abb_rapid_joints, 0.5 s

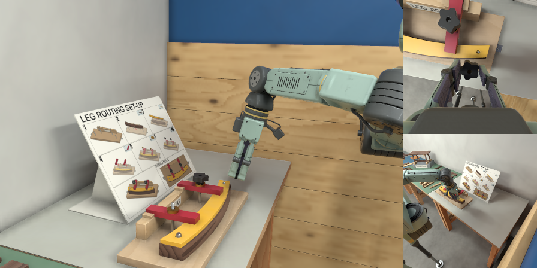R joints -103 109 73 135 -103 -83 -58, 550 187 109, 21 12 -97, 38 -92 -4, 39. Torso joints 617. Base. Camera 151 1019 424, 52 -82 -23, -84 -54 2
MoveAbsJ [-102.6,108.9,72.7,134.9,-102.5,-82.7,-58.1], vmax, fine, tool0;
g_MoveTo 38.6;
Set_torso [617.5];
Set_base [0.0,0.0,0.0];

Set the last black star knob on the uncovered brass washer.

MoveAbsJ [-106.3,109.1,74.1,126.7,-103.5,-83.0,-67.7], vmax, fine, tool0;
g_MoveTo 29.4;
Set_torso [615.9];
Set_base [0.1,0.0,0.0];
